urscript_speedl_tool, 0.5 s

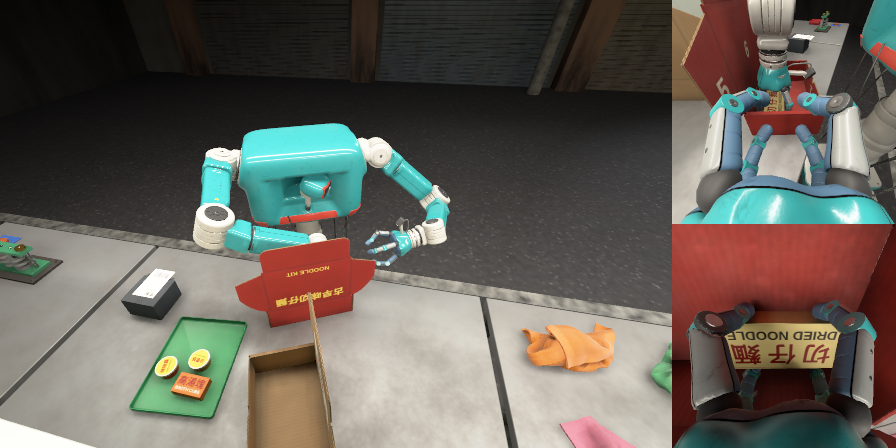R -54 811 630, 2 100 -5, 85 -5 -52, 81, tips 0 -48 123, 47 0 123, 0 46 123, -45 0 123. L 108 668 698, -95 22 -21, -30 -68 67, 44, tips 0 28 123, 29 0 123, 0 -29 123, -29 0 123. Base. Camera 1619, -1 62 78, 100 1 0

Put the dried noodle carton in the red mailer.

speedl(in_tool([0.000, -0.001, 0.008, 0.00, 0.00, 0.00]), a=5) # right
rq_move(121) # right
set_thumb([0.000, 0.000, 0.000]) # right
set_index([0.004, 0.000, 0.001]) # right
set_middle([-0.001, 0.005, 0.002]) # right
set_ring([-0.003, 0.000, 0.001]) # right
speedl(in_tool([0.000, 0.000, 0.000, 0.00, 0.00, 0.00]), a=5) # left
rq_move(168) # left
set_thumb([0.000, 0.000, 0.000]) # left
set_index([0.000, 0.000, 0.000]) # left
set_middle([0.000, 0.000, 0.000]) # left
set_ring([0.000, 0.000, 0.000]) # left
set_base([0.000, 0.000, 0.000])
